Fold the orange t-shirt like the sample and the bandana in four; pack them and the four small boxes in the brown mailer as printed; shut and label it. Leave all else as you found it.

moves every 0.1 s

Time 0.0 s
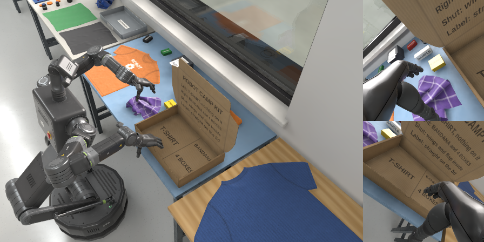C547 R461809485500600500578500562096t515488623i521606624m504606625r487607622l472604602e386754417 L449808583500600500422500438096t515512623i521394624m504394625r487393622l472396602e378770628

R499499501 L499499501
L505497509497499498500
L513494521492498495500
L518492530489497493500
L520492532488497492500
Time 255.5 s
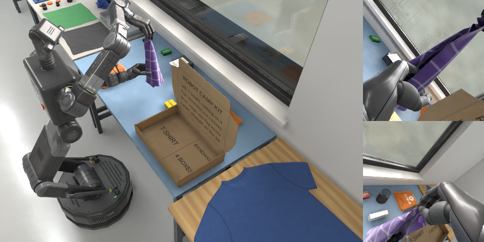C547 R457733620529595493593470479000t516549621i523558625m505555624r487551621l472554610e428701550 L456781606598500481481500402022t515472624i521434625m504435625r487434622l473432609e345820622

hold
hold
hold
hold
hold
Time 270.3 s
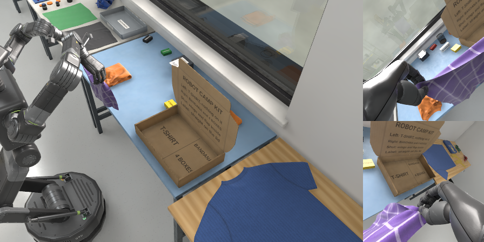C547 R399750550495600502591505458000t516549621i523558625m505555624r487551621l472554610e390690482 L360750605514599506410515460000t516453621i518442625m504447624r487449622l473447609e275741635

hold
hold
hold
hold
hold
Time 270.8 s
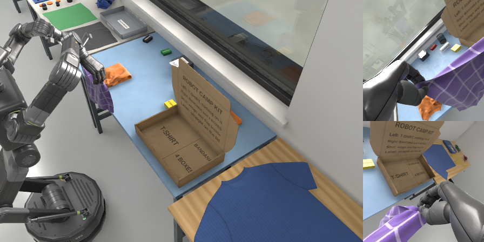C547 R398750550495600502591505458000t516549621i523558625m505555624r487551621l472554610e390690482 L360750605514599506410515460000t516453621i518442625m504447624r487449622l473447609e275741635

hold
hold
hold
hold
hold
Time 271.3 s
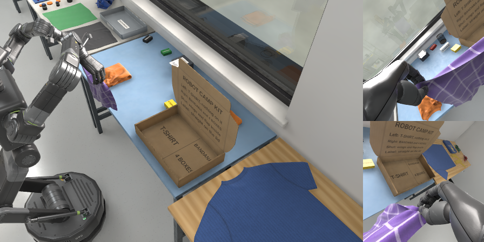C547 R398750550495600502591505458000t516549621i523558625m505555624r487551621l472554610e390691482 L360750605514599506410515460000t516453621i518442625m504447624r487449622l473447609e275741635

hold
hold
hold
hold
hold
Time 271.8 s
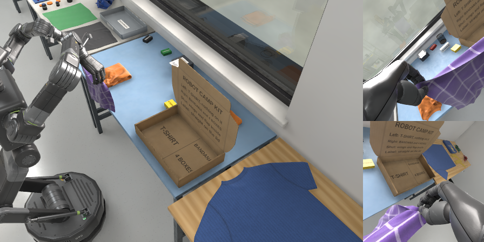C547 R398750550495600502591505458000t516549621i523558625m505555624r487551621l472554610e390690482 L360750605514599506410515460000t516453621i518442625m504447624r487449622l473447609e275741635

hold
hold
hold
hold
hold
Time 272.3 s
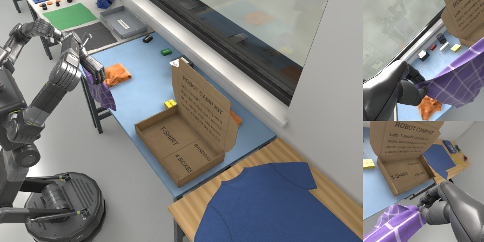C547 R398750550495600502591505458000t516549621i523558625m505555624r487551621l472554610e390690482 L360750605514599506410515460000t516453621i518442625m504447624r487449622l473447609e275741635

hold
hold
hold
hold
hold
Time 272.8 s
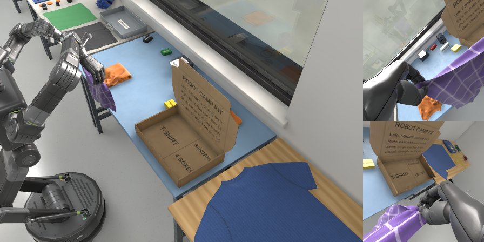C547 R398750550495600502591505458000t516549621i523558625m505555624r487551621l472554610e390690482 L360750605514599506410515460000t516453621i518442625m504447624r487449622l473447609e275741635

hold
hold
hold
R498503498 L498503498
R496507498 L496507498
R493513498 L493512498501499499500
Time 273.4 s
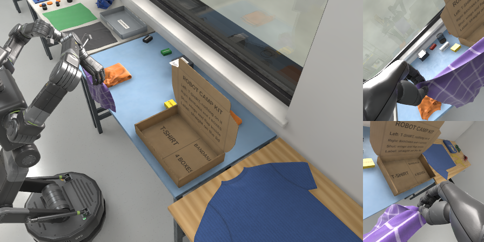C547 R398752550495600502590505458000t516549621i523558625m505555624r487551621l472554610e391691483 L359752605514599506410515460000t516453621i518442625m504447624r487449622l473447609e274742635

R491517498 L492516498
R491520498 L491520498500498499500
R491522498 L491522498500498499500
R493522498 L492523499501498498500
R494523499 L494523499
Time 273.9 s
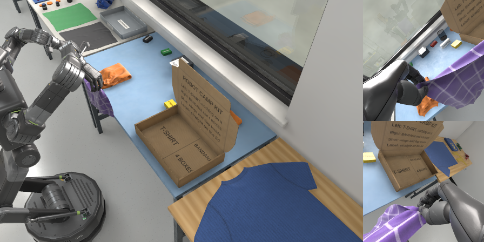C547 R393763549495600502590505458000t516549621i523558625m505555624r487551621l472554610e392694486 L355763605516598508411518457000t516453621i518442625m504447624r487449622l473447609e266747635

R495523499 L496522498501499499500
R497523499e502506507 L497523498501498499500
R499524498e503506507 L498525499
R500525499e504509508 L500525500
R501527500e505511509 L501526500500500499500
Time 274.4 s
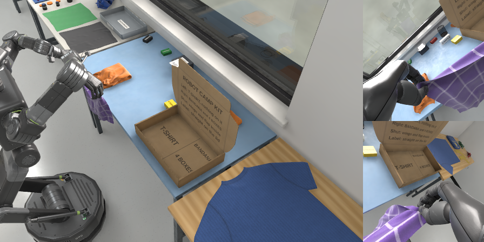C547 R392776550495600502591505458000t516549621i523558625m505555624r487551621l472554610e394698490 L354776605517598509413519456000t516453621i518442625m504447624r487449622l473447609e262753635

R502529500 L502528500
R503526500 L502526501
R503525500 L503525501
R503520501501499500500e508516507 L504520501
R505516502e511520504 L505516502
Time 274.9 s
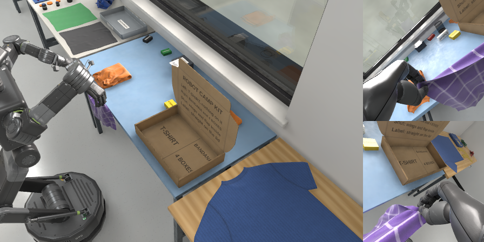C547 R393790551495600502591505458000t516549621i523558625m505556624r487551621l472554610e398706495 L355791606518598509413520456000t516453621i518442625m504447624r487449622l473447609e259758634

R509512504e509517504 L508511504
R513509507 L512508507
R517506510 L517505511
R520506513e505516506 L520506513
R523504515e508521504 L523505515e514502501
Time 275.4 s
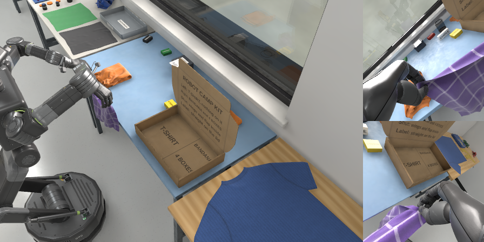C547 R401796556495600502591505459000t516549621i523558625m505555624r487551621l472554610e401714497 L363796611518598509413520456000t516453621i518442625m504447624r487449622l473447609e263761634

R524504515 L524504515e515501501
R523504514 L523503514
R521505513 L520504513
R519504512 L519504513
R519504512 L519504513
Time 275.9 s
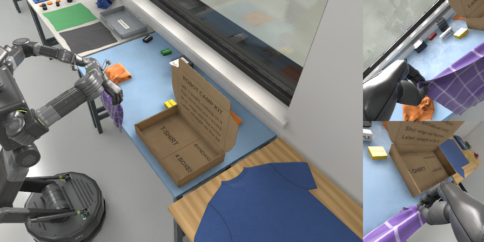C547 R413799564495600502591505459000t516549621i523558625m505555624r487551621l472554610e403721501 L375799619517598509413520456000t516453621i518442625m504447624r487449622l473447609e271763634

R520504512 L519504512
R520505512 L520504512
R520505513 L519504512
R519506512e500519510 L519505512
R518506512e499519511 L518506512
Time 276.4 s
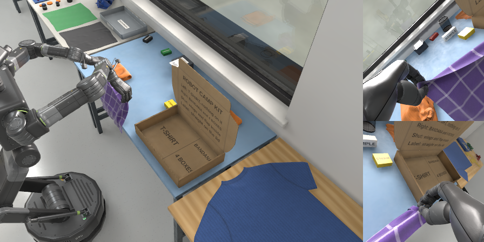C547 R423802572495600502591505459000t516550621i523558625m505556624r487551621l472554610e402728506 L385802627517598509413519456000t516453621i518442625m504447624r487449622l473447609e279765633

R519507511 L519506512
R519508511 L519507512
R518510511 L518509512e516502497
R518511512 L517511511e515502497
R517511512 L517511511
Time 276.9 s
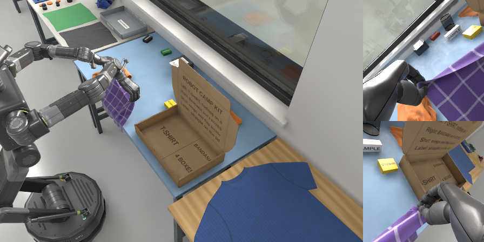C547 R434807579495600502591505458000t516550621i523558625m505556624r487551621l472554610e400737512 L396807634518598509413520456000t516453621i518442625m504447624r487449622l473447609e287766632

R517512511e491527515 L516512511
R517512510e489529515 L516512510
R515513508e486528517 L515512509
R512511507e484525518 L513511508
R509509505 L509508505
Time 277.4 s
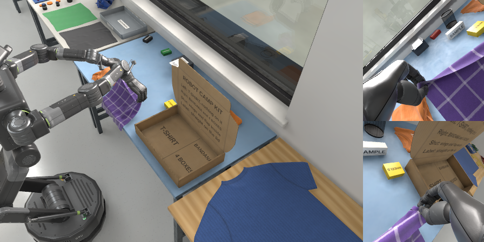C547 R442814585495600502591506458000t516550621i523558625m505555624r487551621l472554610e393751521 L404814640518598509413520456000t516453621i518442625m504447624r487449622l473447609e295769629

R506506503 L506506503
R503502501 L503502501
hold
hold
hold
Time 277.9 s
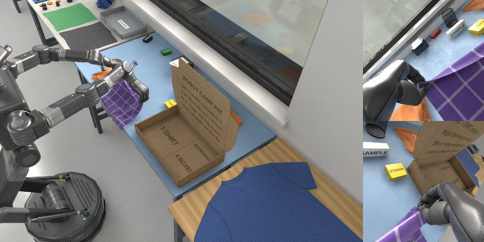C547 R444816586495600502591505459000t516550621i523558625m505556624r487551621l472554610e389754524 L406816641518598509413520456000t516453621i518442625m504447624r487449622l473447609e297770628

hold
hold
hold
R498498497
L500497499
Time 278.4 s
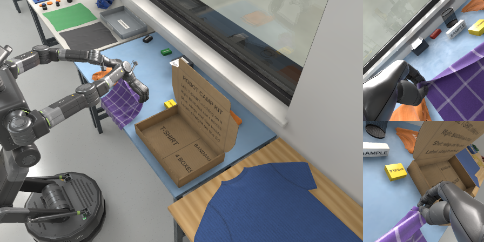C547 R444816586495600502591505459000t516550621i523558625m505556624r487551621l472554610e389754524 L406816641518598509413520456000t516453621i518442625m504447624r487449622l473447609e297770628

hold
hold
L499499498
hold
hold
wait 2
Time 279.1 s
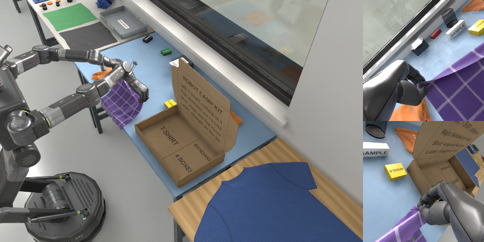C547 R444816586495600502591505459000t516550621i523558625m505556624r487551621l472554610e390754524 L406816641518598509413520456000t516453621i518442625m504447624r487449622l473447609e297770628

R500499499500499499500 L502499501
R501499499499497498500 L505499503
R501500500499496497500 L509498505
R502500501499494496500e502506498 L511498506
R502500501499493496500 L511499507
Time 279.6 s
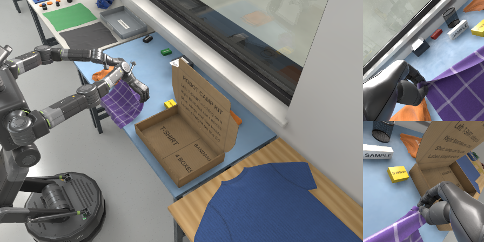C547 R445817587500600500594500466000t516550621i523558625m505555624r487551621l472554610e390755523 L410816644518598509413520456000t516453621i518442625m504447624r487449622l473447609e300770627

R502500500498494496500 L511500506
R502499500499495496500 L509499505
R500499500499496498500 L505499503
R498499497500499499500e503505496 L499498499
R495499494501502501500e506505493 L494498494
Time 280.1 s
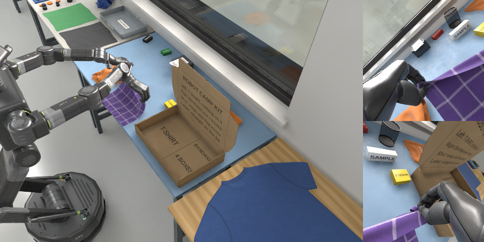C547 R445817588504600499596496471000t516550621i523558625m505555624r487551621l472554610e392756521 L413817646518598509413520456000t516453621i518442625m504447624r487449622l473447609e304770626

R491500489501504502500 L489499490
R488500487501505503500 L485500487
R487501486502506504500 L482500485
R485503486502507504500 L481500485
R484504486501506504500 L481501485e484500505
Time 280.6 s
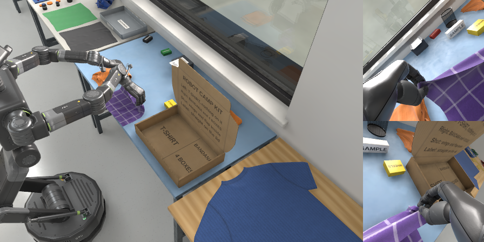C547 R438818582499600502592502461000t516550621i523558625m505555624r487551621l472554610e398756514 L404817639518598509413520456000t516453621i518442625m504447624r487449622l473447609e296771628

R485505486501505504500 L481502484e484500505
R485506486 L481503484501500498500e481504504
R485507486500501501500 L481506484502500496500e479508502
R485508487 L481508485503500494500
R485510488 L480511485503500494500
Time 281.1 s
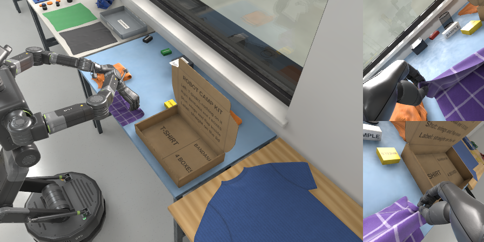C547 R430823575496600502591505458000t516550621i523558625m505555624r487551621l472554610e403757507 L394821631525596513414528456000t516453621i518442625m504447624r487449622l473447609e285774630

R486512489 L481513485503500494500
R488512489500501501500 L484513487503500494500
R489513489500503502500 L485514487503500494500
R489514490501504502500 L485515488503500495500
R489515490501504502500 L486517489503500495500
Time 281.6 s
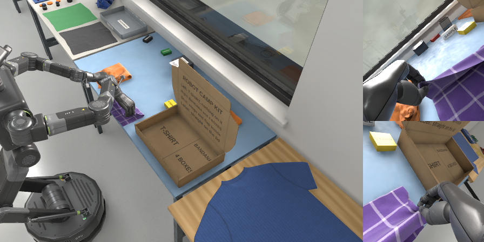C547 R424830570494600503589507455000t516550621i523558625m505555624r487551621l472554610e405762503 L386829625535592518418539458000t516453621i518442625m504447624r487449622l473447609e274782628

R490515490501504502500 L487518489503501494500
R491515492501503502500 L488518490502501495500
R492513493501503501500 L490516491502500496500e490511494
R494510494500502501500 L493513493502500496500e494509495
R496508496500502501500e499503500 L495510495502500497500
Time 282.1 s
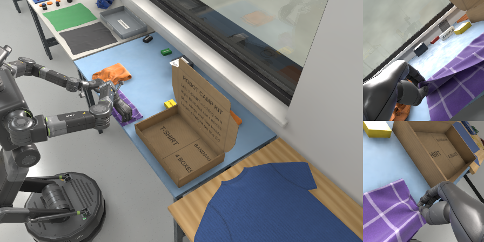C547 R420838567492600505586510450000t516550621i523558625m505555624r487551621l472554610e405767501 L381838621542588521421547460000t516453621i518442625m504447624r487449622l473447609e268789625

Re500498501
R499500499 L499501498
L500499499
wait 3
R500499499
hold
hold
R499503498 L496502497501499499500
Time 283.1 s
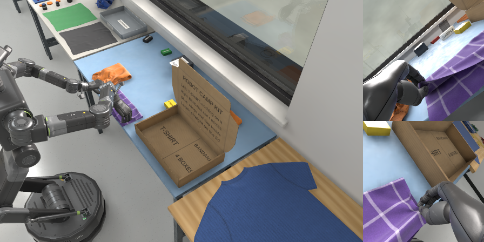C547 R419839567491600505586510449000t516550621i523558625m505555624r487551621l472554610e405767501 L381839621543588522422548460000t516453621i518442625m504447624r487449622l473447609e267790624

R498506497 L493505494501497498500
R498507497 L492507493501496497500
R498506497 L492506494502497497500
Rt501513493i497485494m500495498r500502500l500502500 L495503496502498498500t502485493i502516494m501503498r500499500l500499500
R499501498t500498500i498495498m499500500r500506500l500505500 L498500498t500500501i503506498m500498501r500494500l499494500
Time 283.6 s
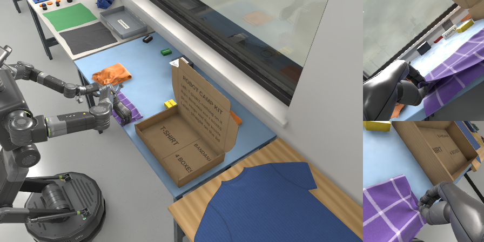C547 R418842566491600505586510449000t516549621i522558626m505555624r487552621l472554610e405769501 L377842619545585526426552458000t516453621i518442626m504447623r487449622l473446609e264794621

Rt499486504i498501500m499504502r500508500l501506500 Lt499511504i502499500m500494502r500493499l499492500
Rt499484504i499502500m500505502r500507500l500505499 Lt498513504i501499500m500494502r500493500l500493500
R500499499t500485503l500505500 Lt498513502i501497500m500495501
Rt500494501 Lt499505500m500498500
Rt500499500l500502500 Lt500501500i500499500r500499500
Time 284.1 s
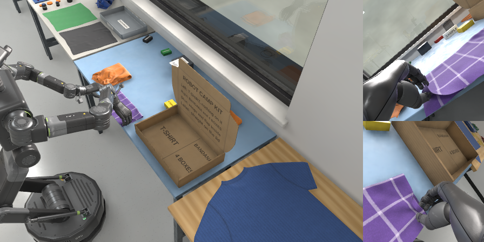C547 R419842566491600505586510449012t515532625i521560626m504560626r487560621l473562609e405769501 L377842619545585526426552458012t515468624i521440625m504440625r487440622l473438609e264794621

Rt500499500i500502500m500502500r500502500l500502500 Lt500501500i500498500m500498500r500497500l500497500
Ri500503500r500503500l500503500 Lr500497500
Li500498500m500498500
Rr500501500l500501500
Rt500498500i500502500m500502500r500502500l500502500 Lt500502500i500498500m500498500r500498500l500498500
Rt500497500i500503500m500503500r500503500l500503500 Lt500503500i500497500m500497500r500497500l500497500
hold
